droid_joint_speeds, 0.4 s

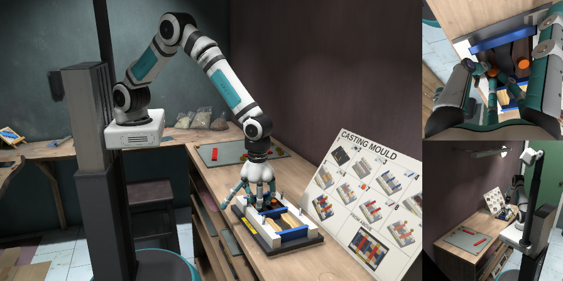R joints 41 42 97 0 40 16, 486 -366 64, 0 0 -100, 55 -84 0, 22, tips 0 -19 147, 109 -36 133, 11 15 147, -11 16 147, -109 -35 132. Torso joints 713. Base. Camera 295 -1234 584, 6 94 -33, 100 -7 -3

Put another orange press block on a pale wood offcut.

[-0.31, -0.33, 0.26, 0.00, 0.06, 0.24, 0.81, 0.000, -0.008, 0.000, 0.005, 0.000, -0.003, 0.007, 0.007, 0.000, -0.008, 0.006, 0.000, -0.005, -0.002, -0.005, 0.000, 0.000, 0.000, 0.000]
